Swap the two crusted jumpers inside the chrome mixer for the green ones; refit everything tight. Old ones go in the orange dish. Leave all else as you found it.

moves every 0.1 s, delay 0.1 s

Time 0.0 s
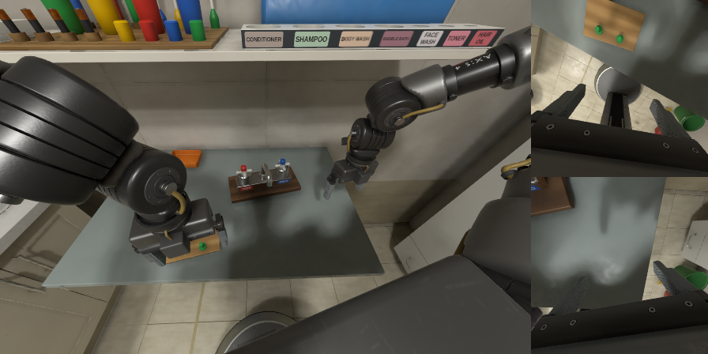C545 R563613343500600500595500531110e609507323 L465592287500600500595500531110e406504289 E482545

hold
B499500495
B496500481
B492500462
R503500498 B488501446
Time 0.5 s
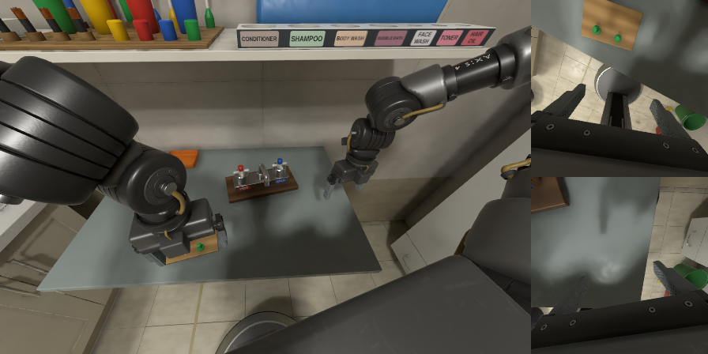C546 R563613343500600500595500531110e609507324 L465593287500600500595500531110e406503288 E482545

B485501436
L503499499 B485501433
B486501437
B488501446
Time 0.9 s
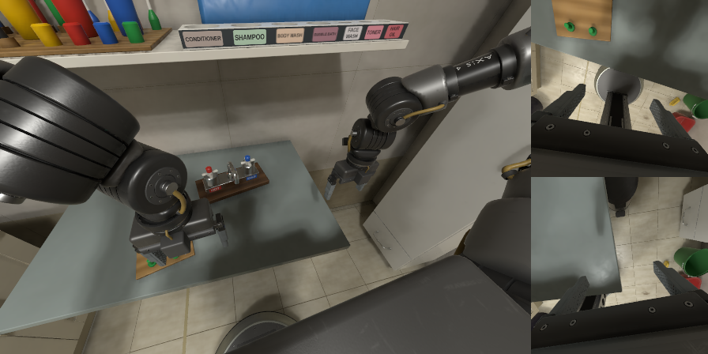C545 R563613343500600500595500531110e609507323 L465592287499600500595501531110e406504289 E482545

B491500461
L498500500 B495500478
R498500501
R497500502
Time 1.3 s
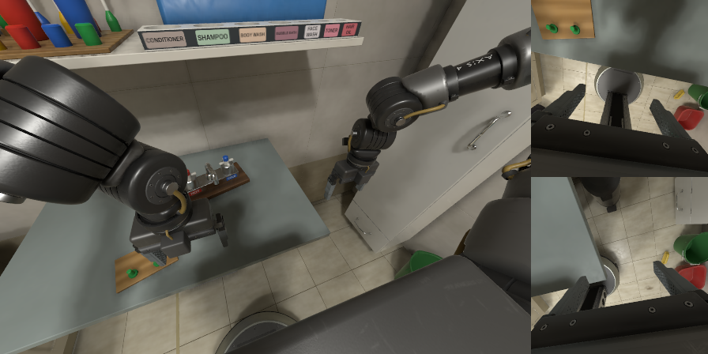C545 R563613343500600500595500531110e609507323 L465592287499600500595501531110e405504289 E482545

hold
hold
hold
hold
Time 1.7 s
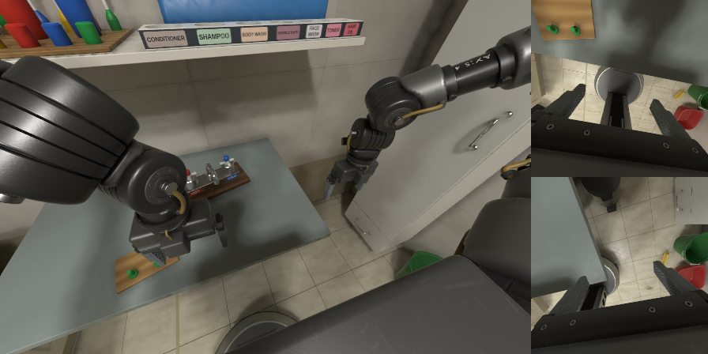C545 R563613343500600500595500531110e609507323 L465592287500600500595500531110e406503289 E482545

hold
hold
hold
hold
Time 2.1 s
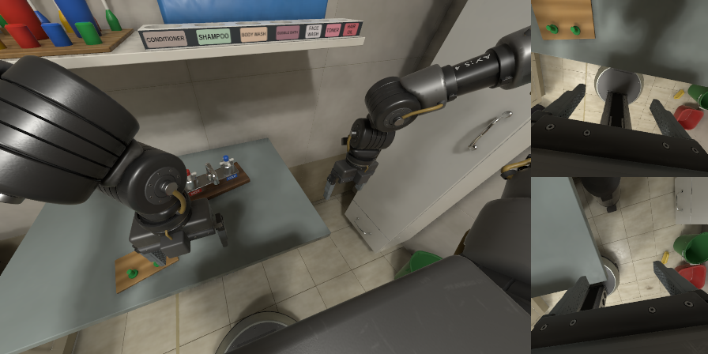C545 R563613343500600500595500531110e609507323 L465592287500600500595500531110e406503289 E482545

R500499500e501502497 L500499500e499501497
R500499500e501503495 L500499500e498502494
Re502505493 Le497504492
Re502506492 Le497504491
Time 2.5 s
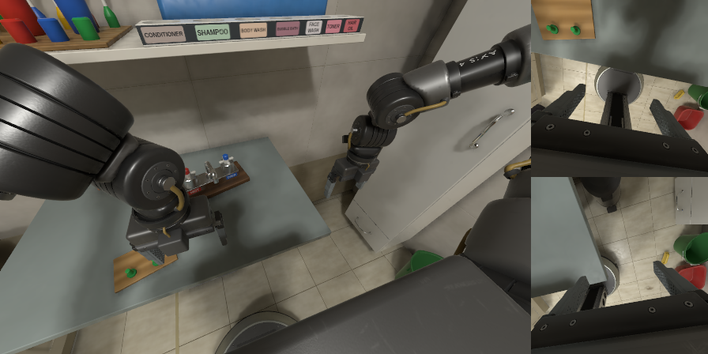C545 R563610343500600500595500531110e610505322 L465590287500600500595500531110e406502288 E482545

Re502507491 Le497506490
Re502508490 L500499500e497507489
R500499500e502509489 Le497508488
Re502510488 Le497508487
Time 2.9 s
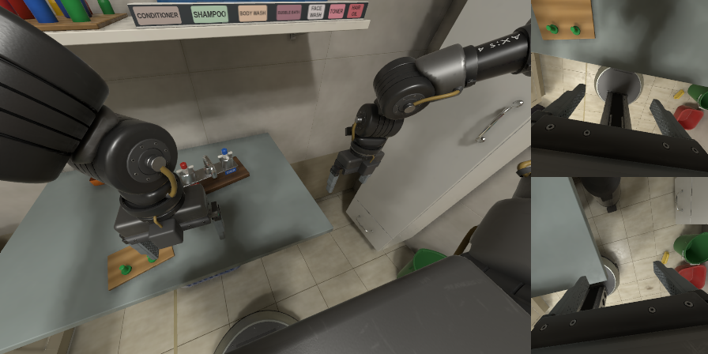C545 R563602343500600500595500531110e611501317 L465582287500600500595500531110e404497283 E482545

Re501511488 Le497509487
Re501511488 Le498510487
Re500511488 Le498510487
Re500511489 Le499510488
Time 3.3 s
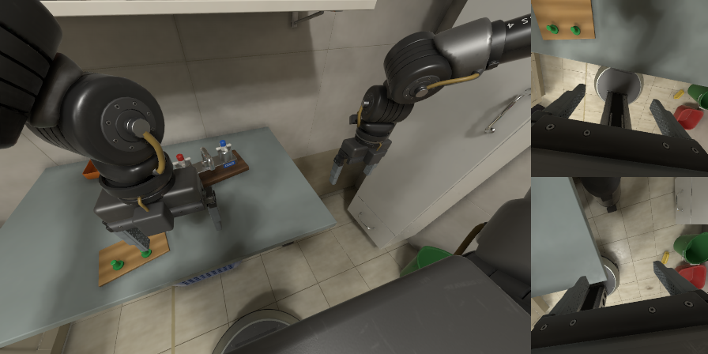C545 R563594343500600500595500531110e611496314 L465573287500600500595500531110e403491279 E482545

Re500511490 Le499509488
Re500510491 Le500509490
R500501500e499508493 Le500508491
Re499507494 L500501500e500507493
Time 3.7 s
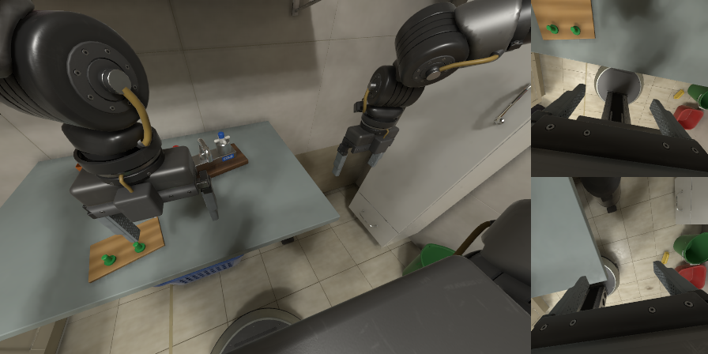C545 R563586343500600500595500531110e611493309 L465565287500600500595500531110e403487274 E482545

Le500505495
hold
hold
hold
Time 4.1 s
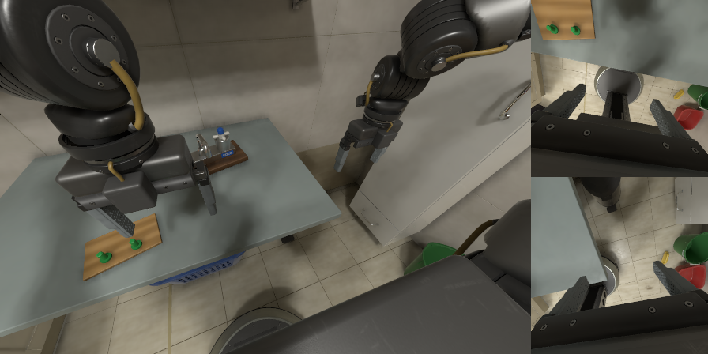C545 R563583343500600500595500531110e611492307 L465562287500600500595500532110e403486272 E482546

hold
hold
B507500502
B522500506
B538500511
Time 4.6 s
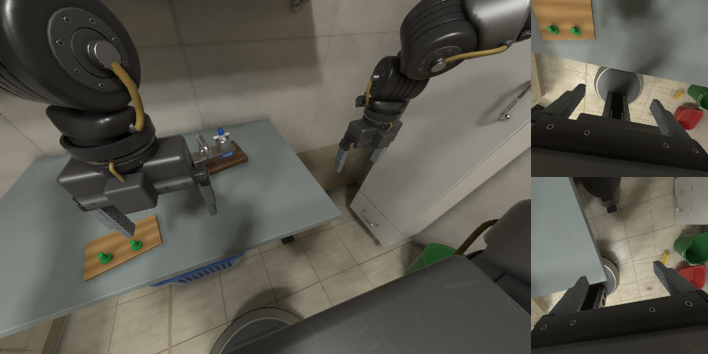C545 R563583343500600500595500531110e611492307 L465562288499600500595500532110e403486272 E482546

B546501515
B546501515
B535501511
B518500504
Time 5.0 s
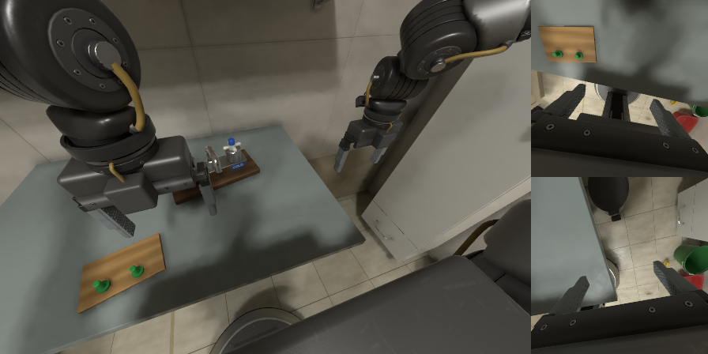C546 R563583343500600499595500531110e613491304 L465563287500600499595500532110e405486269 E482545

L502498494
hold
hold
hold
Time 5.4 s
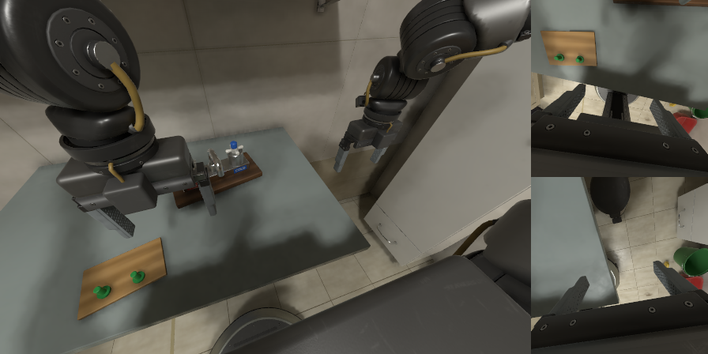C545 R563583343500600500595500531110e611492308 L465562287499600500595500532110e403486273 E482545

hold
hold
hold
hold
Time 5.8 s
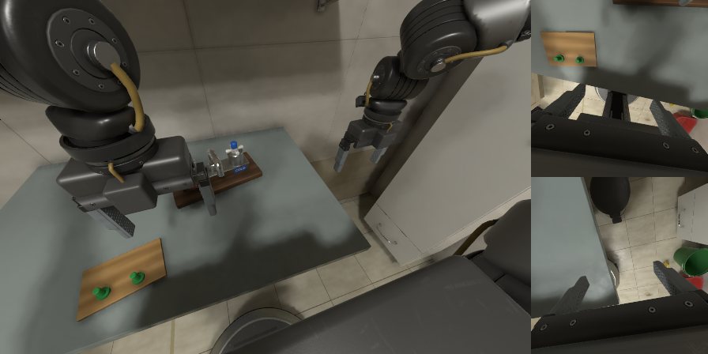C545 R563583343500600500595500531110e611492307 L465563287500600500595500532110e403486272 E482545

hold
hold
R500499500 L500501500
Re500502497 L500504499e500505500
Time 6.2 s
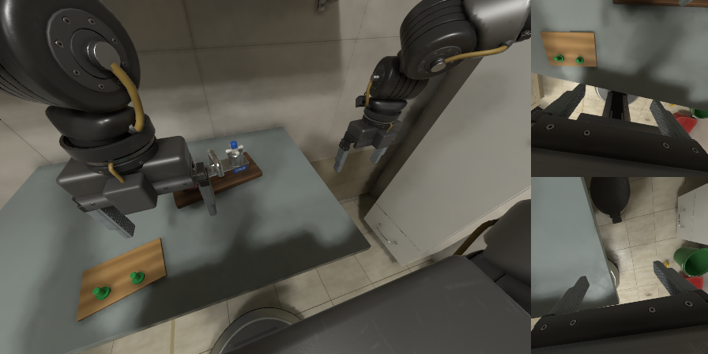C545 R563583343500600500595500531110e611492307 L465563287500600500595500532110e403486272 E482545

Re499505495 L500509500e500509500
Re499507493 L500513500e500513499
Re499508492 L500515500e500515499
Re498510491 L500517499e500518500
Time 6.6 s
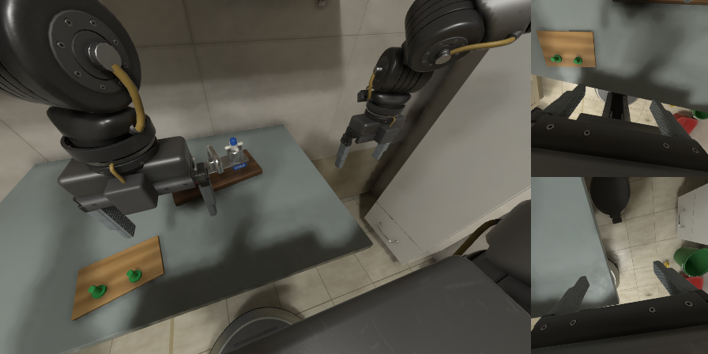C545 R563579343500600500595500531110e611489306 L465563287500600500595500532110e403486272 E482545

Re498511490 L500519500e500520500
Re497512490 L500521500e500521500
Re496513490 L500522500e500522499
Re496512490 L500521500e500521499
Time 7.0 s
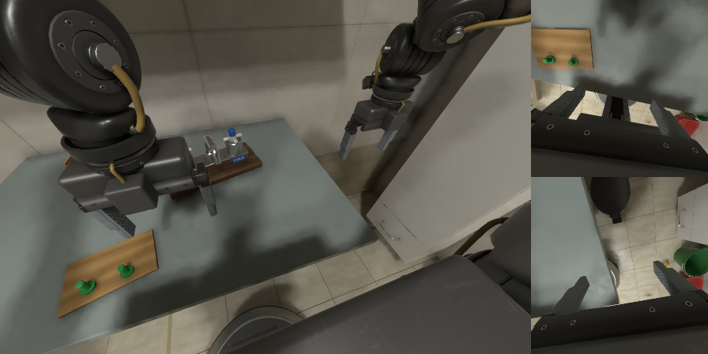C545 R563571343500600500595500531110e610486302 L465563287500600500595500532110e403485272 E482545

Re496511491 L499519500e500520499
Re496510492 L499517500e499518500
Re496509494 L500515500e500516500
Re497507495 L500512500e500512500
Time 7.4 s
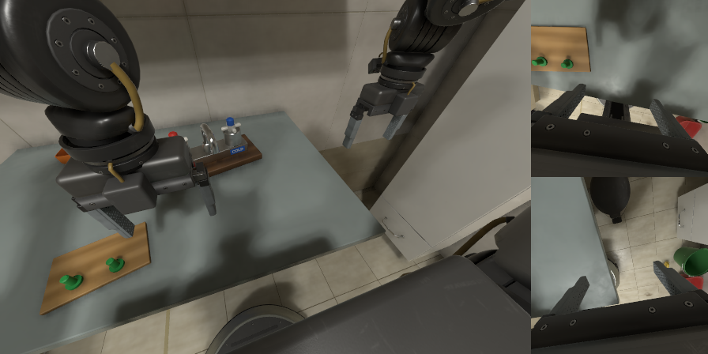C545 R563563343500600500595500531110e608482298 L465562287499600500595501532110e403486272 E482546

R500501499 L500508500e500508500
L500504500
hold
hold
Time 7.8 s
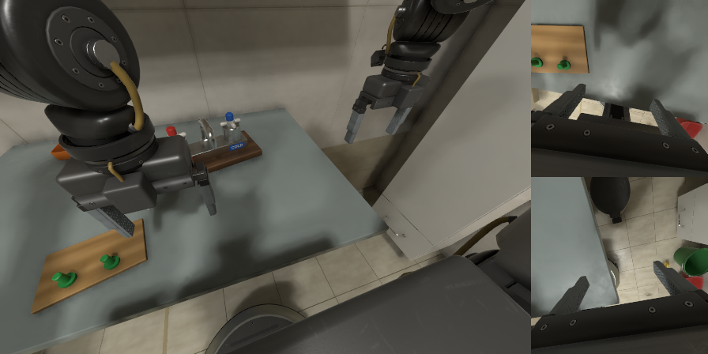C545 R563560343500600500595500531110e608482297 L465563287500600500595500532110e403486272 E482545

hold
L498496506500497500500e501495493
L495491514500493500500e502488485
L491485526500487500500e505483480
L487483535500483500460e508485485
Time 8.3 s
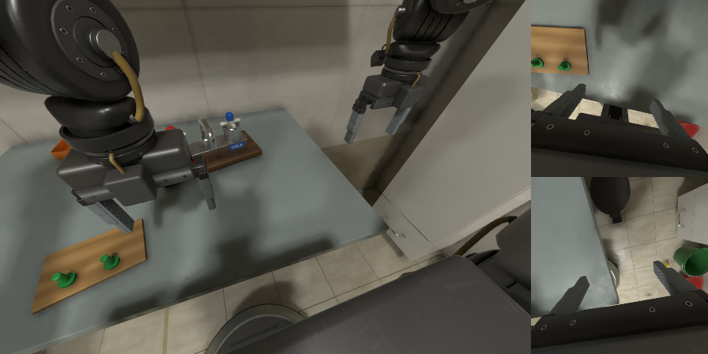C545 R563560343500600500595500531110e608482297 L464561290499600500593501536110e403484269 E482545

L485482541500480500460e513486488
L485483543501480500460e515490494
L484484544501479500460e519491497
L484487543501479500461e522493502
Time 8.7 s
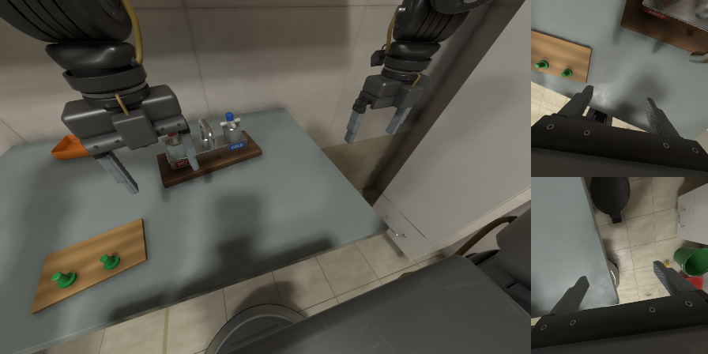C545 R563560343500600500595500531110e608482297 L458554305500600499581500559079e408478264 E482545

L484491543501479500500e522498508
L485497543500480500500e523502513
L485504543500480500500e523506518
L485509543501479501500
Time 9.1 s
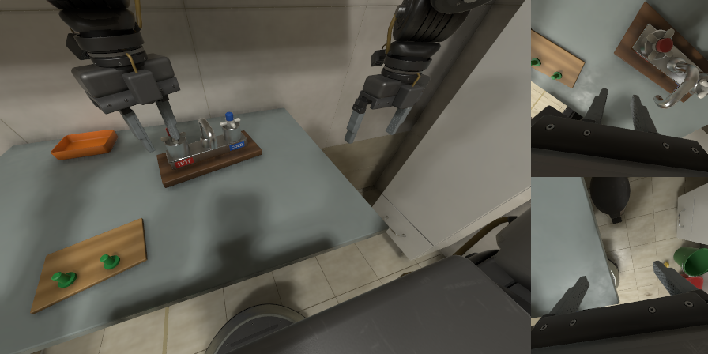C545 R563560343500600500595500531110e607482297 L452550323501600499561500580040e417477267 E482545

L485511542501479501500
L486509540500481500500
L489504532500485500500
L493500522501489500500
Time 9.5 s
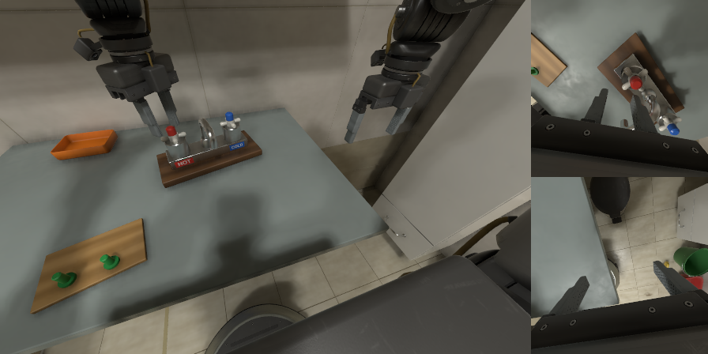C545 R563560343500600500595500531110e608482297 L446553340500600499536500593040e425483277 E482545

L497499511
L499499503
hold
hold
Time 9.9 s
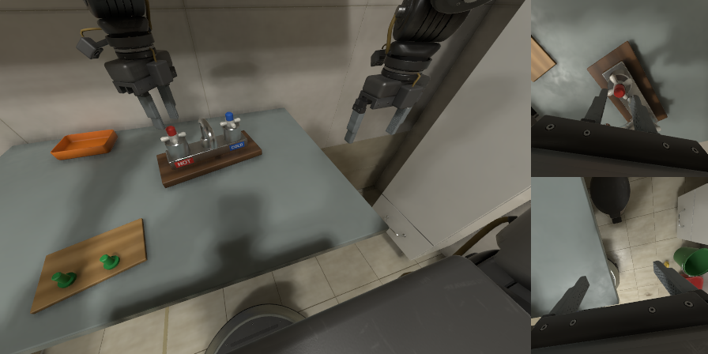C545 R563560343500600500595500531110e607482297 L444553346500600500526500596040e429485280 E482545

hold
L500506500
L499511500
L499515500
L499514500
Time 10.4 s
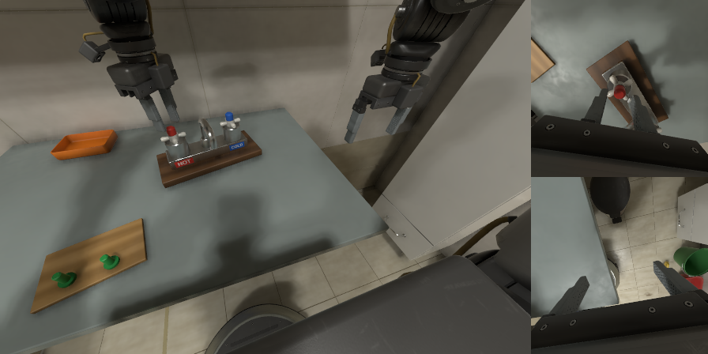C545 R563560343500600500595500531110e608482297 L444555346500600500527500596040e427487281 E482545

L500510500
hold
L500501500
hold
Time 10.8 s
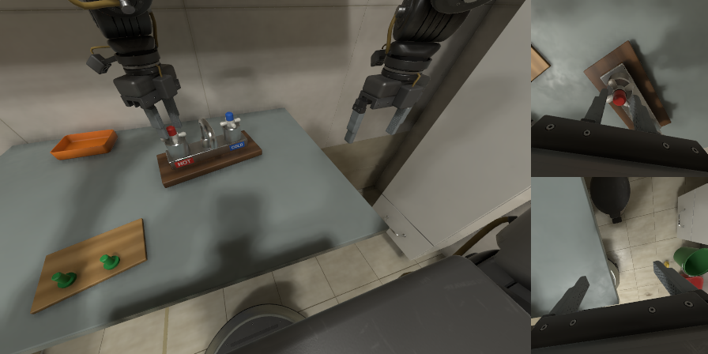C545 R563560343500600500595500531110e608482297 L444559346500600500527500596040e425487282 E482545

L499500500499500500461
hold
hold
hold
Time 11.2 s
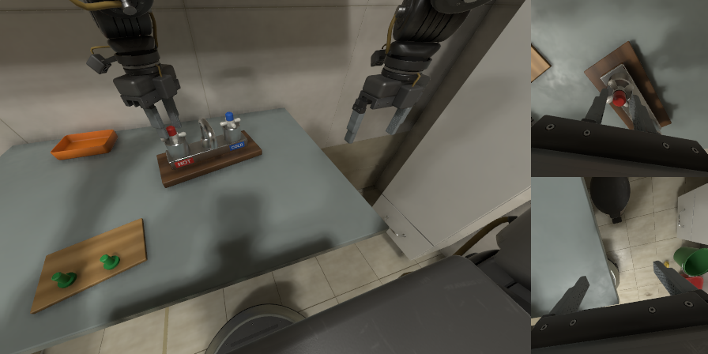C545 R563560343500600500595500531110e608482297 L443559346500600500527500596031e426488282 E482545

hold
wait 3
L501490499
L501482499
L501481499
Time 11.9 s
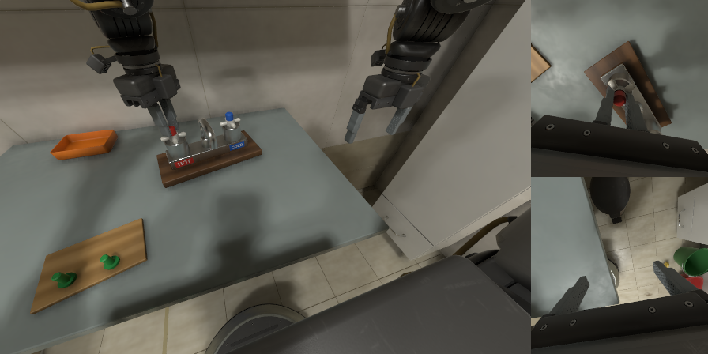C546 R563560343500600500595500531110e608482296 L444559346500600499527501596020e426488282 E482545

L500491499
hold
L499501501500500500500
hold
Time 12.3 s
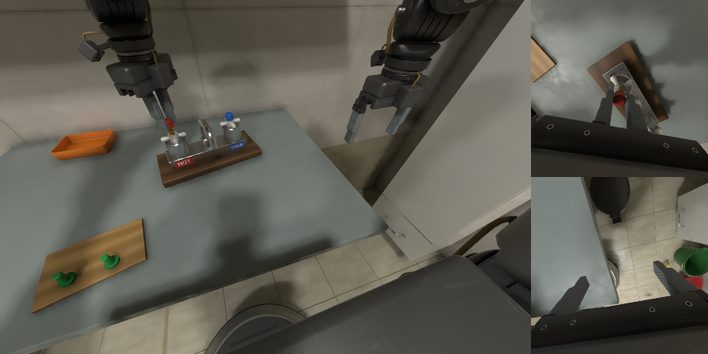C545 R563560343500600500595500531110e607482297 L444554346500600500527500596021e429486281 E482545

hold
hold
L493499501
L485500501
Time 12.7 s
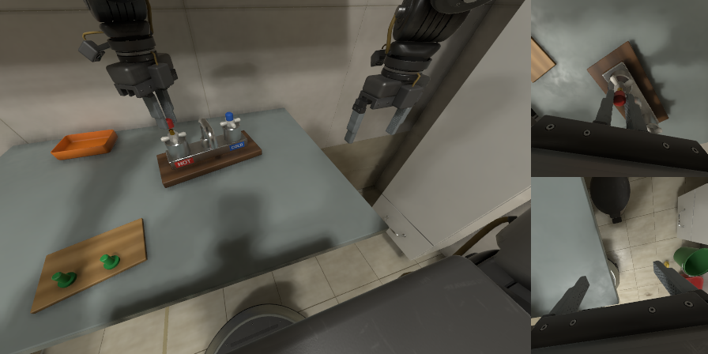C545 R563560343500600500595500531110e607482297 L444554346500600500527500596020e429486281 E482545

L473506501
L464515501
L458526502
L456535502
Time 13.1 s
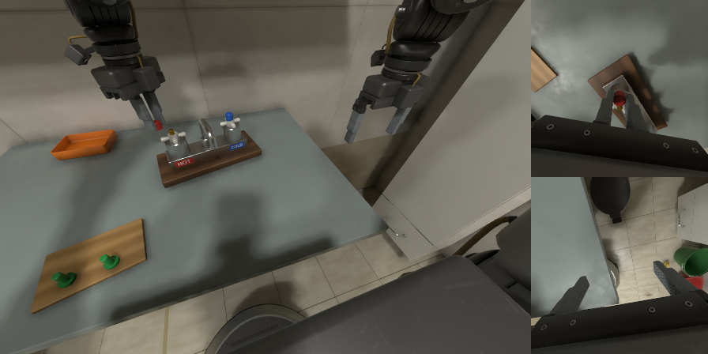C545 R563560343500600500595500531110e607482297 L434556346500600500527500596020e423487280 E482545

L457541502
L460542501
L469541501
L479538500
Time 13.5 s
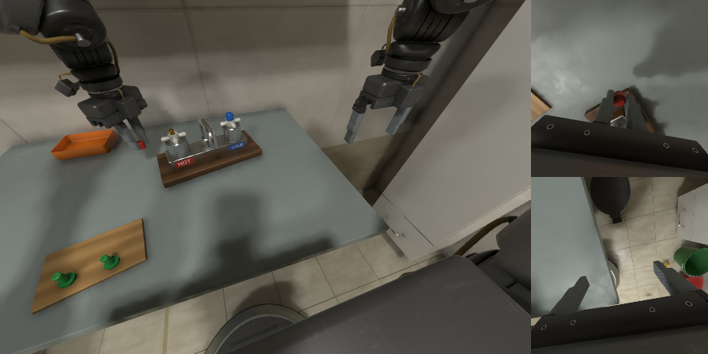C545 R563560343500600500595500531110e608482297 L417572347500600500527500596020e408494282 E482545

L490529500
L497520500
L500510500
L501504500500500500520
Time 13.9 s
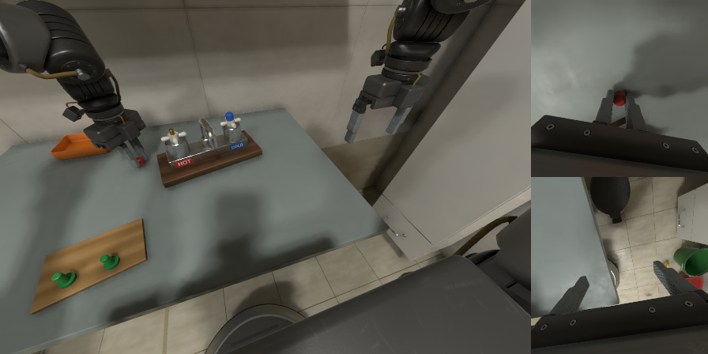C545 R563560343500600500595500531110e608482297 L411585347500600500527500596020e401500284 E482545

hold
L500501500
hold
hold
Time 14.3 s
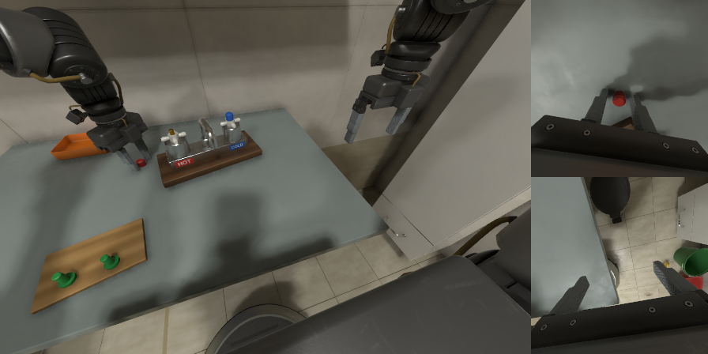C545 R563560343500600500595500531110e608482297 L411586347500600500527500596040e401501284 E482545

hold
L505490499
L512478499
L521467499
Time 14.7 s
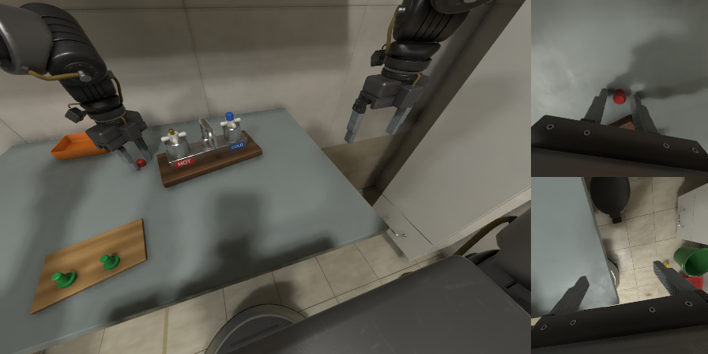C545 R563560343500600500595500531110e608482297 L413583347501600500527500596040e402500284 E482545

L529462499500500501512
L532460499
L534460499
L534463498
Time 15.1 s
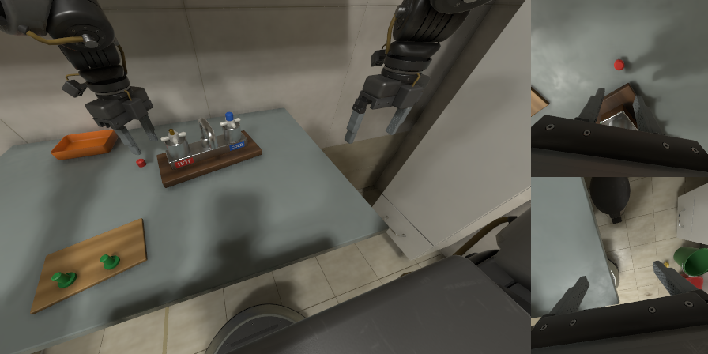C545 R563560343500600500595500531110e607482297 L424568346499600500527500596052e411492282 E482545

L534468498
L533477498
L531486499
L524494499
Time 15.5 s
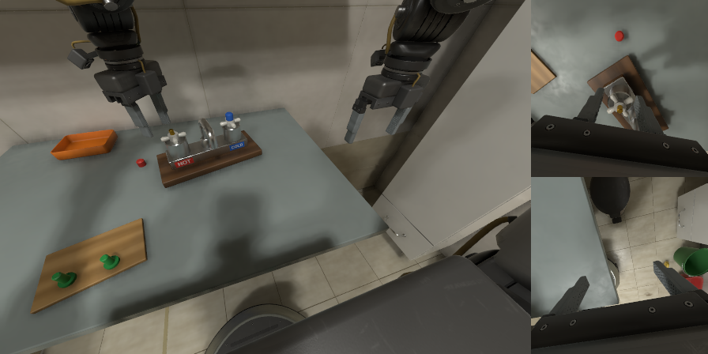C545 R563560343500600500595500531110e607482297 L438556346499600500527500596052e424486281 E482545

L517498499
hold
L502500500
hold
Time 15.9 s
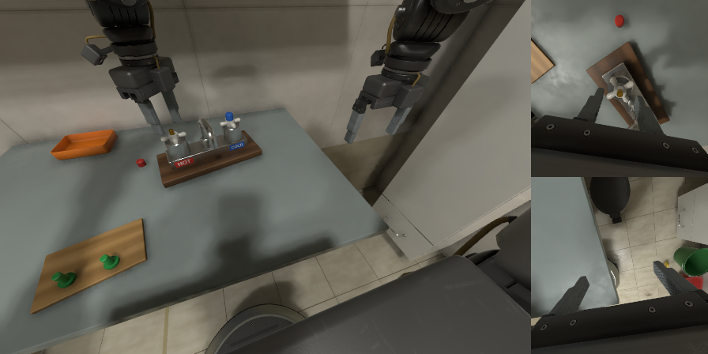C545 R563560343500600500595500531110e607482297 L444555346499600500526500596052e428486281 E482545

hold
L500508500
L500515500
L500519500
L499516500501499499500
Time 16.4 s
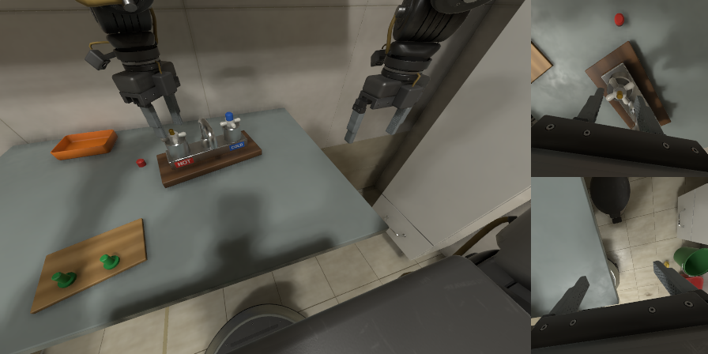C545 R563560343500600500595500531110e608482297 L444559346499600500527501596052e426488282 E482545

L500511500
L500505500500500500500
hold
hold
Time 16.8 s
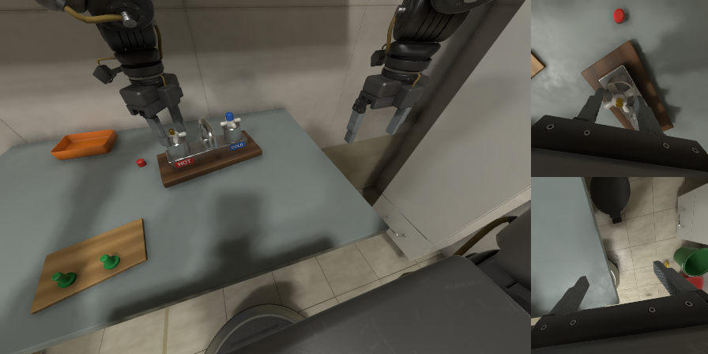C545 R563560343500600500595500531110e608482297 L444563346500600500526500597052e423489283 E482545

hold
L499500499500500500467
hold
hold
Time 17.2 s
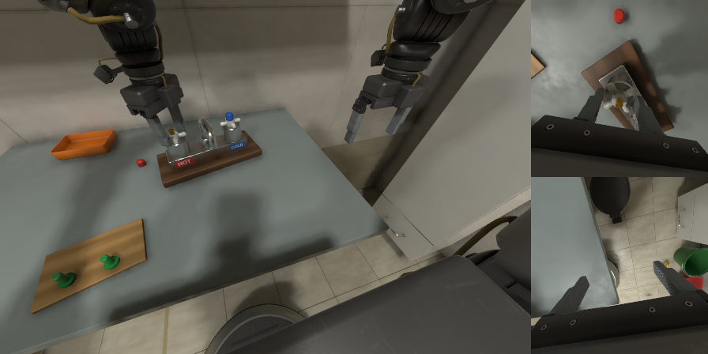C545 R563560343500600500595500531110e608482297 L444563346500600500526500597044e423489283 E482545

hold
hold
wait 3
L500490500
L500481500
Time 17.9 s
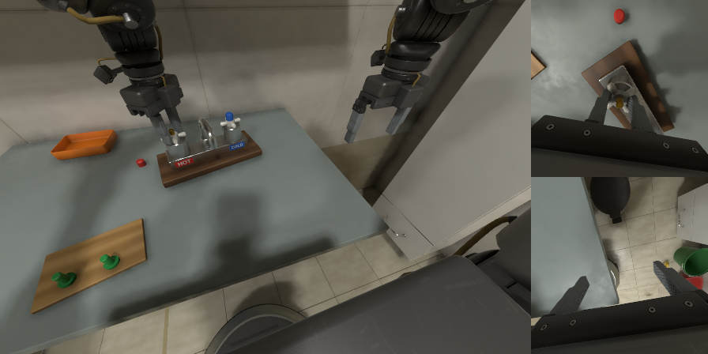C545 R563560343500600500595500531110e608482297 L444563346500600500526500597033e423489283 E482545

L500476500
L501479499
L502487494
L504495487
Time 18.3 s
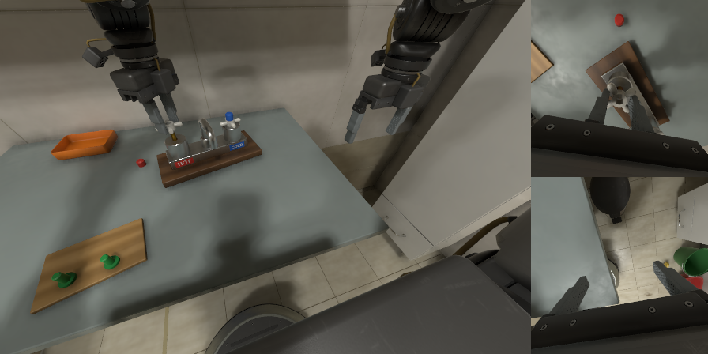C545 R563560343500600500595500531110e607482297 L444555346500600500526500597033e428486281 E482545

L508501476e478494490
L511504467e470495488
L513517462e464501490
R500500500 L513531462e464508496
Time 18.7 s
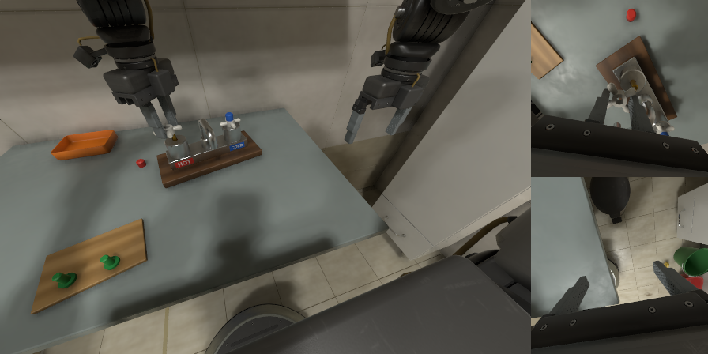C545 R563560343500600500595500531110e608482297 L447555337500600500526500597033e421483277 E482545

L513542462e466514502
L512545464
L510547471
L507546480
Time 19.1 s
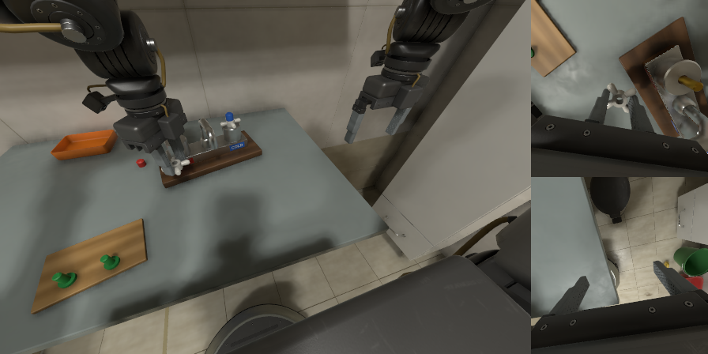C545 R563560343500600500595500531110e608482297 L452570322499600500526500597033e408488277 E482545

L504536490
L502524497
L500511500
L500505499500500500519
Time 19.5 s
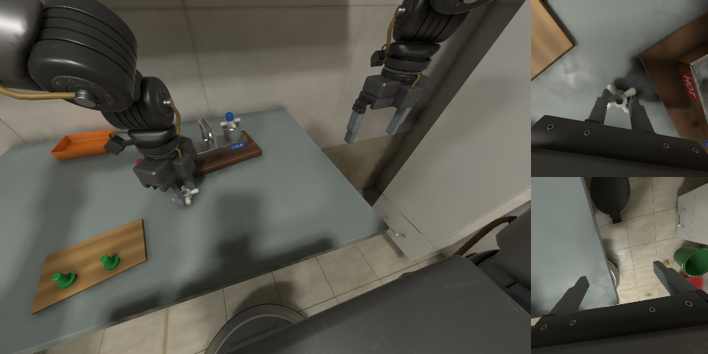C546 R563560343500600500595500531110e608482297 L454585316500600500526500596033e404496282 E482545

hold
hold
hold
hold
